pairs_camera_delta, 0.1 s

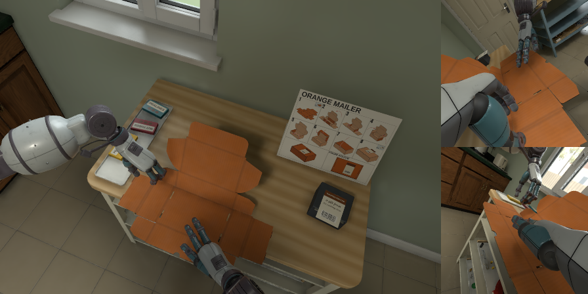R -43 366 958, -15 38 91, -44 -85 28, 35, tips 73 128 91, 38 177 120, 6 189 126. L -260 100 1029, -4 56 83, -94 -31 16, 46, tips 22 -25 153, 29 -90 154, 6 -93 154. Base. Camera 1823, 6 -57 -82

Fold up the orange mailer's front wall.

R: position x=+13 y=+31 z=-13 rotation rx=+0.4 ry=-6.0 rz=-6.8 grip=-1 index index_x=+0 index_y=+0 index_z=+0 middle middle_x=+0 middle_y=+0 middle_z=+0 | L: position x=+38 y=+20 z=-3 rotation rx=+0.1 ry=-0.4 rz=-0.7 grip=-5 thumb thumb_x=+0 thumb_y=-3 thumb_z=+0 index index_x=+0 index_y=+3 index_z=+0 middle middle_x=+0 middle_y=+4 middle_z=+0 | base forward=+0 left=+0 turn_left=+0.0
